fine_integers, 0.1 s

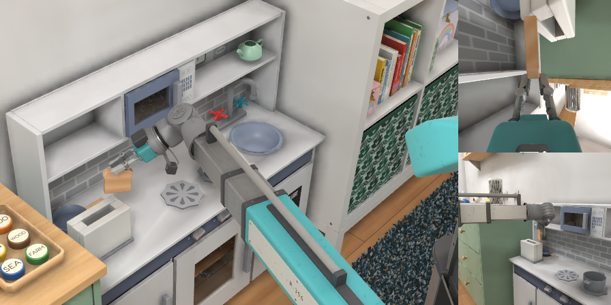R 540 -586 209, 83 21 -52, -25 97 0, 13. Camera 406 808 1326, -7 -79 -61, -100 5 5
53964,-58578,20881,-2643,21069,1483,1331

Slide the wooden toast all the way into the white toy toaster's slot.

55612,-56433,20487,-4966,20894,2834,947
